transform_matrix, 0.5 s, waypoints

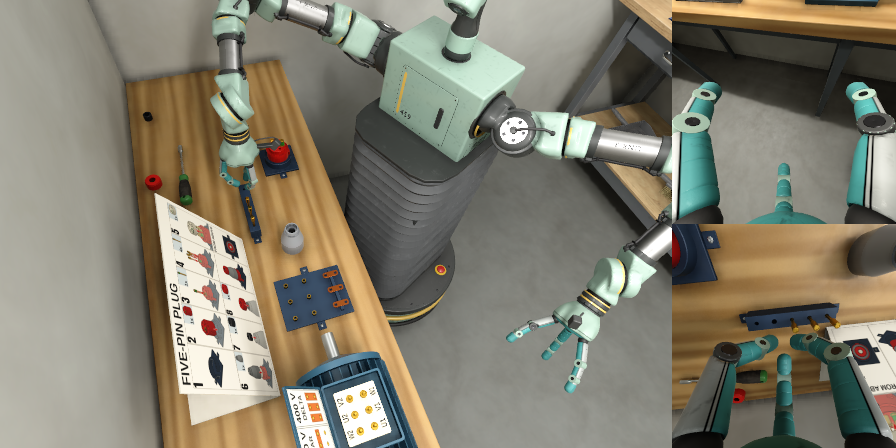R 503 -230 122, 7 4 -100, 87 49 8, 17, tips 0 -16 147, 15 8 147, -14 8 146. L 296 576 68, 76 3 -65, 24 -94 24, 142, tips 0 82 147, 71 -41 147, -71 -41 147. Base. Camera 849 401 992, -42 -36 -84, -72 70 6
right matrix: -0.488 0.870 0.067 0.503 0.873 0.486 0.045 -0.230 0.006 0.080 -0.997 0.122; gripper: 0.017; thumb: 0.000 -0.016 0.147; index: 0.015 0.008 0.147; middle: -0.014 0.008 0.146
left matrix: 0.600 0.243 0.762 0.296 0.342 -0.939 0.030 0.576 0.723 0.243 -0.646 0.068; gripper: 0.142; thumb: 0.000 0.082 0.147; index: 0.071 -0.041 0.147; middle: -0.071 -0.041 0.147
base: 0.000 0.000 0.000

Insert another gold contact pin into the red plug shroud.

right matrix: -0.492 0.871 -0.002 0.512 0.871 0.492 0.003 -0.211 0.003 -0.001 -1.000 0.089; index: 0.014 0.007 0.147; middle: -0.014 0.008 0.147
left matrix: 0.599 0.242 0.763 0.296 0.341 -0.940 0.030 0.575 0.724 0.242 -0.645 0.068
